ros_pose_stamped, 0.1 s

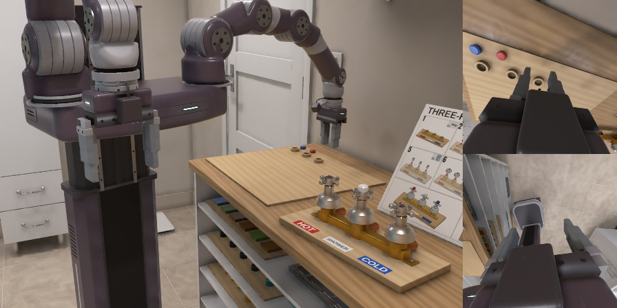R 358 -206 260, 0 0 -100, 0 -100 0, 94. L 47 715 69, 0 -1 -100, 99 -14 0, 38. Base. Camera 1013 -526 491, -74 61 -29, 64 77 -1
right_pose: {position: {x: 0.3576, y: -0.2056, z: 0.2605}, orientation: {x: 1.000, y: 0.000, z: -0.001, w: 0.001}}
right_gripper: {position: 0.0940}
left_pose: {position: {x: 0.0466, y: 0.7149, z: 0.0693}, orientation: {x: 0.754, y: 0.657, z: -0.004, w: 0.003}}
left_gripper: {position: 0.0380}
base: {forward: 0.0000, left: 0.0000, turn_left: 0.000}

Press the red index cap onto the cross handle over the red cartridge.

right_pose: {position: {x: 0.3597, y: -0.2060, z: 0.2597}, orientation: {x: 1.000, y: 0.000, z: -0.001, w: 0.001}}
left_pose: {position: {x: 0.0483, y: 0.7146, z: 0.0694}, orientation: {x: 0.754, y: 0.657, z: -0.004, w: 0.003}}
base: {forward: -0.0053, left: 0.0013, turn_left: 0.000}
